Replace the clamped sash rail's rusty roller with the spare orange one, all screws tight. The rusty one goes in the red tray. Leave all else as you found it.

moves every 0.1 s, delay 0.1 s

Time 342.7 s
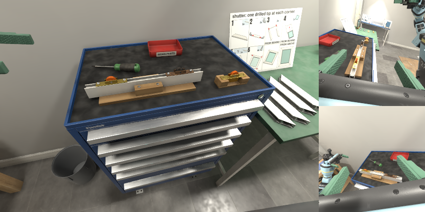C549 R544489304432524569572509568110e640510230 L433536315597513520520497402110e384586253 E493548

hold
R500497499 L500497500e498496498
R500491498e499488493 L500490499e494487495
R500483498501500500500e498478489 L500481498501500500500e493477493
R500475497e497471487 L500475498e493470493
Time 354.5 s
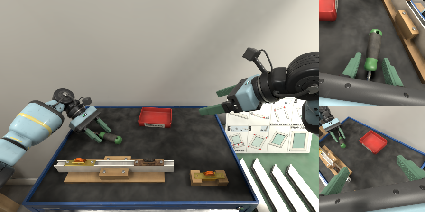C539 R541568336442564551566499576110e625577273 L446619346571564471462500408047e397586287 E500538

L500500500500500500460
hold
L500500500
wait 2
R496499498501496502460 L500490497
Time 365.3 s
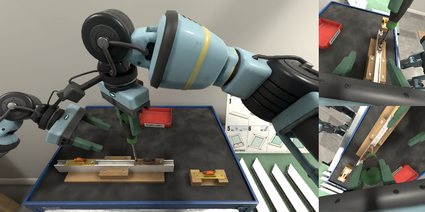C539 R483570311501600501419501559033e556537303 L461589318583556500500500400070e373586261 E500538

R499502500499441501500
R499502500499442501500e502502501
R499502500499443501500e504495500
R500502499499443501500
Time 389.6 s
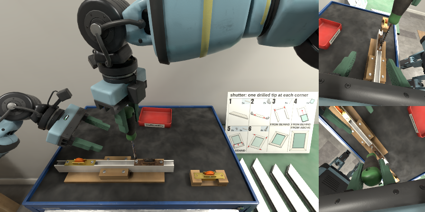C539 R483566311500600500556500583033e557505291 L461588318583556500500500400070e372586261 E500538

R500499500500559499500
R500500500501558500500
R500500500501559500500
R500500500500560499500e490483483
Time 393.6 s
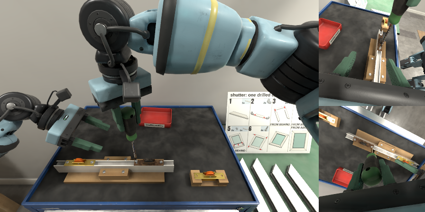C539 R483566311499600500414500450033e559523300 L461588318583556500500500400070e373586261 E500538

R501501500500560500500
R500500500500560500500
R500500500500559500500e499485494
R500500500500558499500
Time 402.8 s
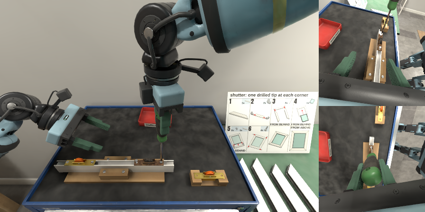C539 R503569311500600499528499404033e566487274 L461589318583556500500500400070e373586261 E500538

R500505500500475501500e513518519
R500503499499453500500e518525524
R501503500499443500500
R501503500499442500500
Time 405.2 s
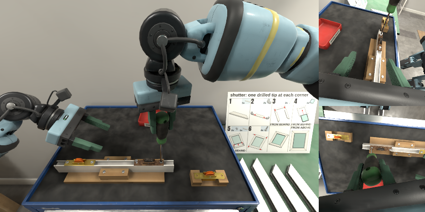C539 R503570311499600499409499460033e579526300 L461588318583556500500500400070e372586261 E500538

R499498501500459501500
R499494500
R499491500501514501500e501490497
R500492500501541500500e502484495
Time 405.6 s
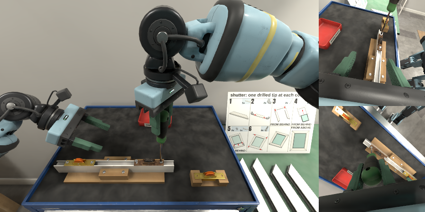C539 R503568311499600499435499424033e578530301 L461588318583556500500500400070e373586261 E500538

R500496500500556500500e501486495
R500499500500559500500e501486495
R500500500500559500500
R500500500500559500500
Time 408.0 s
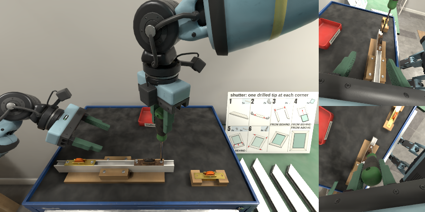C539 R503567311500600499562499422033e570492280 L461588318583556500500500400070e373586261 E500538

hold
hold
R499502500e498497497
R499505500501500500500e497498498
R499508500
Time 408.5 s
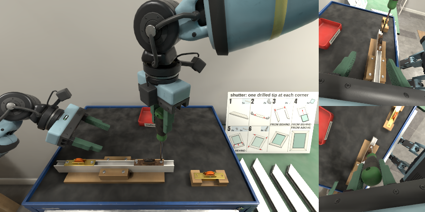C539 R503567311500600499562499422033e570492280 L461588318583556500500500400070e372586261 E500538

R500509500500496500500
R501506500500475500500
R500503500500453500500
R500503500499443500500
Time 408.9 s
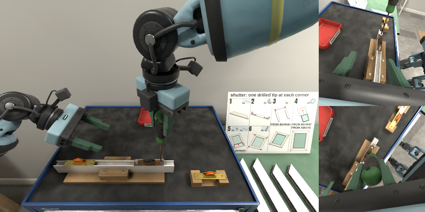C539 R503569310500600500580500440033e572495283 L461588318583556500500500400070e372586261 E500538

R501503501499441500500e510518516
R501503501499440501500
R501503500500440501500
R500503500500440500500e505517511
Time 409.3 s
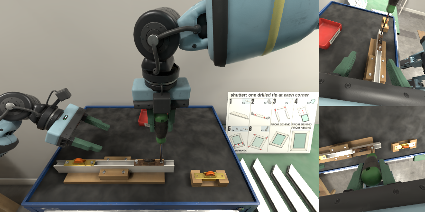C539 R503569311501600500599499513033e575502287 L461588318583556500500500400070e372586261 E500538

R500502501500440500500
R500502501500440500500
R501502501499441501500
R501502501500440501500e505516508
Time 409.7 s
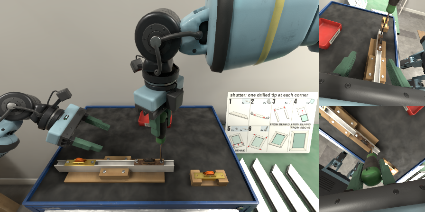C539 R503570311501600501551499586033e577510293 L461589318583556500500500400070e373586261 E500538

R500502501500440501500
R500502501500440500500
R500502501500441500500
R500502501500441501500e502514506
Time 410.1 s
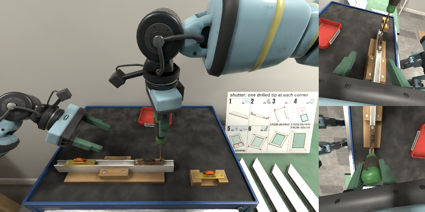C539 R503570311500600500464500593033e578517296 L461588318583556500500500400070e373586261 E500538

R500502501500440501500
R499502501500440501500
R499502501500440501500e500514505
R499502501500440501500
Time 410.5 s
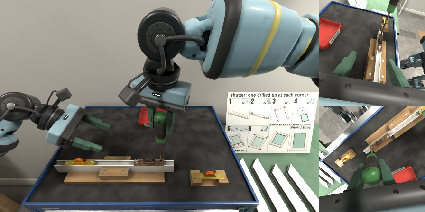C539 R503569311500600500405500531033e578523299 L461588318583556500500500400070e372586261 E500538

R499502500500440501500
R500502500500440501500e500513504
R500502501500444501500
R499498501500465501500
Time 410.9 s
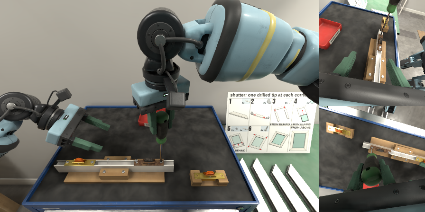C539 R503570311500600500417500445033e578528300 L461588318583556500500500400070e373586261 E500538

R499494501500491501500
R499492500500522500500
R500493500500547500500e502485495
R500496500500557500500e502484494
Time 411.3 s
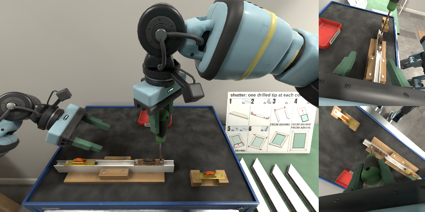C539 R503568311500600499426499433033e578528300 L461588318583556500500500400070e373586261 E500538

R501499500501559500500e502486495
R500501500500560500500
R500501500500559500500
R500498500500558500500e500484493
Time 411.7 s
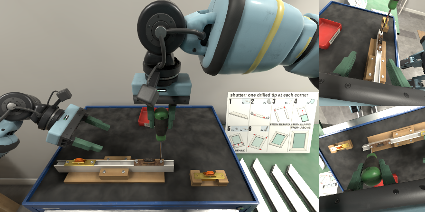C539 R503567311499600500401499515033e578522298 L461589318583556500500500400070e373586261 E500538

R500499500500559500500
R500499500500560500500
R500501500500559499500
R500500500500558499500e497481491
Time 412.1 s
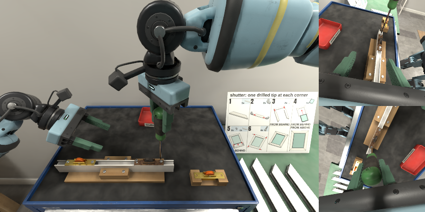C539 R503567311499600500450499586033e578516296 L461589318583556500500500400070e373586261 E500538

R500500500501559500500
R500499500501560500500
R501499500500559500500
R501500500500558499500e494483490
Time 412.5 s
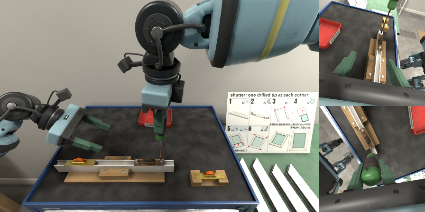C539 R503567311500600501536499593033e577509292 L461588318583556500500500400070e373586261 E500538

R500500500500559499500
R500499500501559500500
R500500500501559500500e493481487
R500500500500559499500
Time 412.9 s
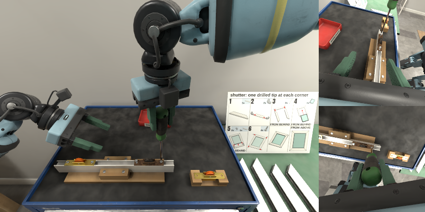C539 R503567311500600500598500519033e574499286 L461588318583556500500500400070e373586261 E500538

R500499500500559499500
R500500500500558500500e489481483
R500500500500555500500
R500499500500534499500
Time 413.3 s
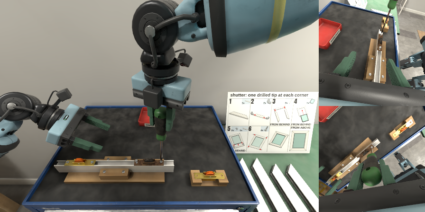C539 R503567311500600500583499445033e571493280 L461588318583556500500500400070e373586261 E500538

R500498500501512500500
R501500500500502500500
hold
R500500500
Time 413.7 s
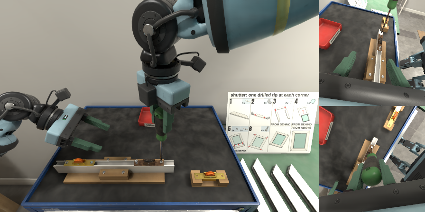C539 R503566310500600500562499422033e568490277 L461588317583556500500500400070e372586261 E500538

hold
R499502499
R499505499
R500508500
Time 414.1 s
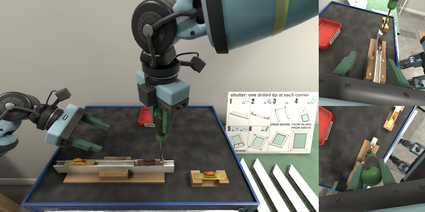C539 R503567310500600499562499422033e568490277 L461588317583556500500500400070e372586261 E500538

R500509500500496500500
R500506500500475501500
R500503500500453501500
R500503500499443501500
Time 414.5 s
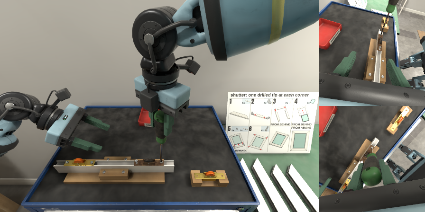C539 R503569310501600500580500440033e569492280 L461588318583556500500500400070e373586261 E500538

R500503501499441501500
R500503500499440501500e510518516
R500503500499440501500
R500503500500440501500
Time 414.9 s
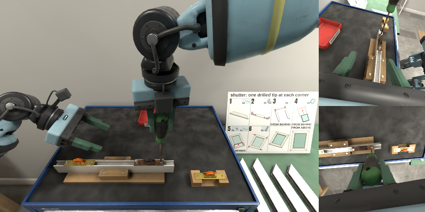C539 R503569310501600500597499525033e574500286 L461588318583556500500500400070e372586261 E500538

R500503501499440501500
R500503501499440501500e506519511
R500503501499441501500
R500503500500440501500
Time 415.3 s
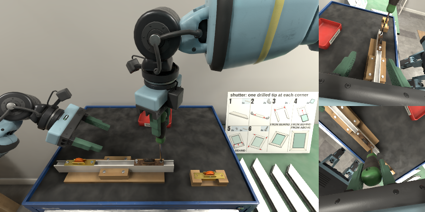C539 R503569311501600500541500591033e576508292 L461588318583556500500500400070e372586261 E500538

R500503500499440501500e505518509
R500503501499441501500
R500503501499440501500
R500503501499440501500e503516507
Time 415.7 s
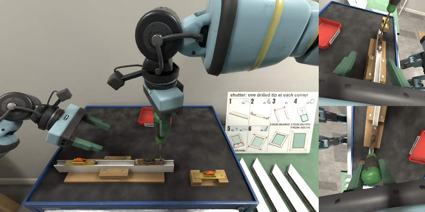C539 R503569311500600500454500589033e578515296 L461589318583556500500500400070e373586261 E500538

R500503500500441501500
R500503500500440501500
R500503501499439501500e501515505
R499503501499441501500
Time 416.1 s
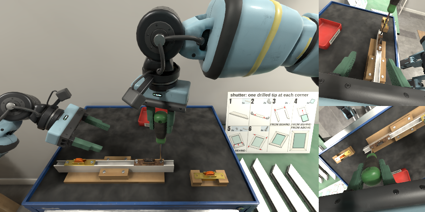C539 R503569311500600500402500520033e578522298 L461588318583556500500500400070e372586261 E500538

R499503500500440501500
R499503500499440501500
R499502500499444501500e499511504
R500498500499465501500
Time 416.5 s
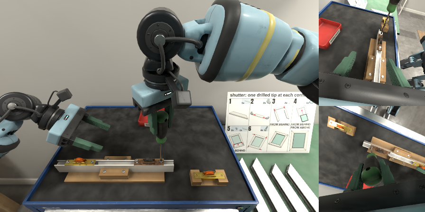C539 R503569311500600500423500436033e578528300 L461589318583556500500500400070e373586261 E500538

R500494500500491501500
R499492500500523500500
R500494500500547500500
R500497500500557500500
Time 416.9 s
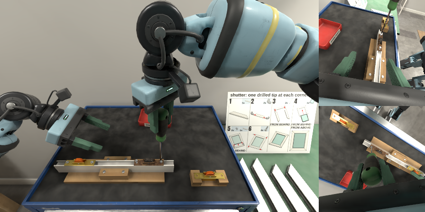C539 R502567311500600500419500441033e577527300 L461588318583556500500500400070e372586261 E500538

R500499500500558500500e502485494
R500500500500559500500
R500499500500559500500
R500500500500559499500e500485494
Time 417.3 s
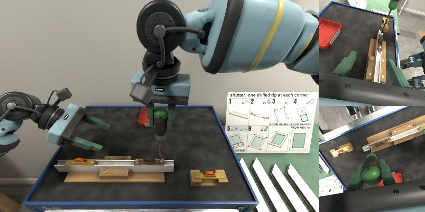C539 R503567311499600500403499525033e578521298 L461589318583556500500500400070e373586261 E500538

R500500501500559499500
R500500500501559500500
R500499500501559500500e500484492
R501499500500559500500
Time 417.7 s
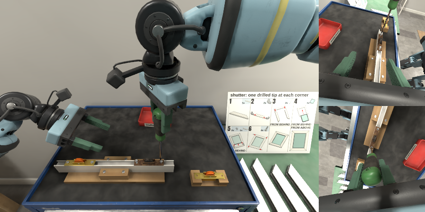C539 R503566311500600500470499595033e578513294 L461588318583556500500500400070e372586261 E500538

R500500500500558500500
R500500500500559500500e496482490
R500500500500559499500
R500499500500559499500
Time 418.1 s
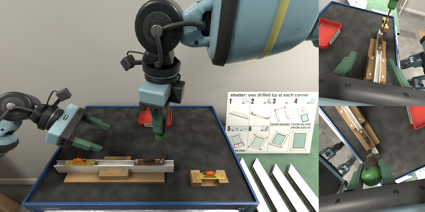C539 R503567311500600500556500583033e577505290 L461588318583556500500500400070e372586261 E500538

R500500500501559499500e495482488
R500500500501559500500
R500500500500559500500e492481487
R500500500500559500500
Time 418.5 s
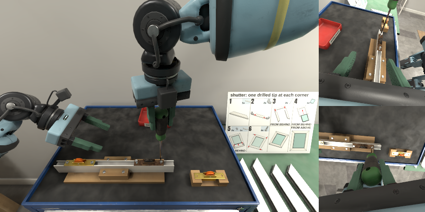C539 R503567311500600500598500519033e575500286 L461588318583556500500500400070e373586261 E500538

R500499500501558499500
R500501500500558499500e486482484
R500499500500555500500
R500499500500534500500
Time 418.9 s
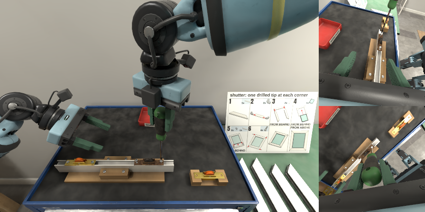C539 R503567311500600500577500436033e570492280 L461589318583556500500500400070e373586261 E500538

R500499500500512500500
R501500500500502500500
hold
R500500500
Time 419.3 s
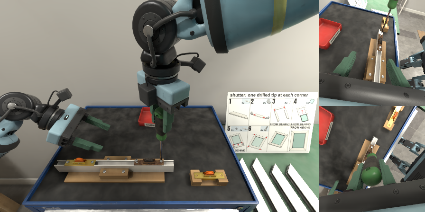C539 R503567311500600500562500422033e568489277 L461589318583556500500500400070e373586261 E500538

R500502500
R500504500e503505505
R501507500e504508508
R501509500500496500500e504509509
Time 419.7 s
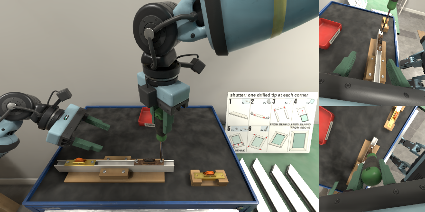C539 R503568311500600500562500422033e569491279 L461588318583556500500500400070e373586261 E500538

R500506500500475500500
R500503500500453500500
R500503501499443500500
R501503501499441501500
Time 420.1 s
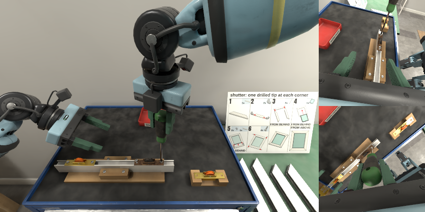C539 R503569311501600501591500459033e572495283 L461588318583556500500500400070e373586261 E500538

R501503500499440501500
R500503500500440501500e507519513
R500503500500440500500
R500503500499440500500
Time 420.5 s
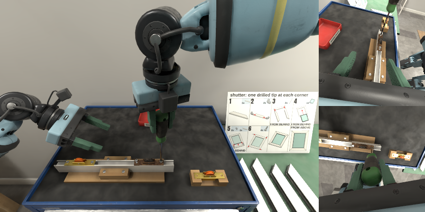C539 R503569311500600501589500545033e576504289 L461588318583556500500500400070e372586261 E500538

R501503501499440500500e505519511
R501503501499439500500
R501503500499440500500e504517509
R501503500500440500500
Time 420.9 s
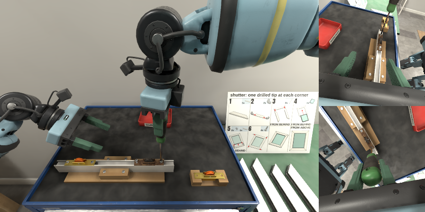C539 R503569311500600500520500598033e578511293 L461588318583556500500500400070e373586261 E500538

R500503500500440500500
R500503501499441500500e501512505
R500503501499443500500e500507503
R500503500500446500500
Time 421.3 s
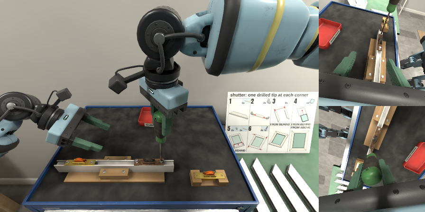C539 R503569311500600500436500577033e578517296 L461588318583556500500500400070e373586261 E500538

R500503500500446500500
R501503501500442500500e501514505
R501503501500441501500
R500503501500441500500
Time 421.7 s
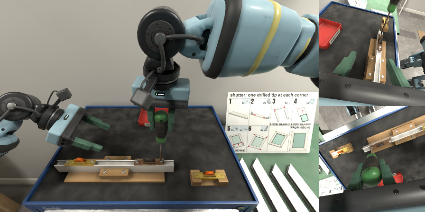C539 R503569311500600500400500504033e579522299 L461588318583556500500500400070e373586261 E500538

R500503501500441500500e498512505
R500503501500441500500
R500500500500458500500
R500496500
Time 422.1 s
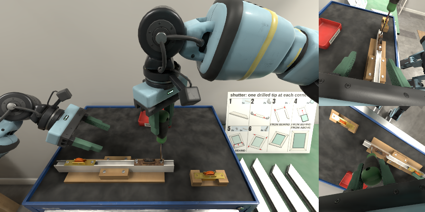C539 R503569311500600499431500427033e578527300 L461588318583556500500500400070e373586261 E500538

R500493500500513500500
R500492500501541500500e501486495
R500496500501555500500e501484494
R500498500500559500500e502485494
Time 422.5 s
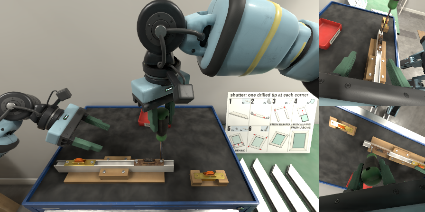C539 R503566311500600500407500463033e578524299 L461588318583556500500500400070e373586261 E500538

R500500500500559500500
R500500500500559500500
R500500500500559500500e501486494
R500500500500558500500
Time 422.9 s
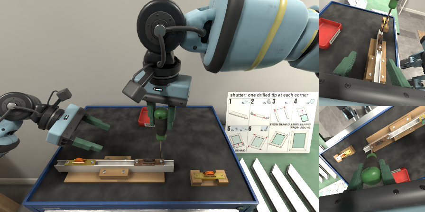C539 R503567311500600500409500540033e578520297 L461589318583556500500500400070e373586261 E500538

R500500500500556500500
R500499500500554500500
R500499500501553500500
R500500500500556499500
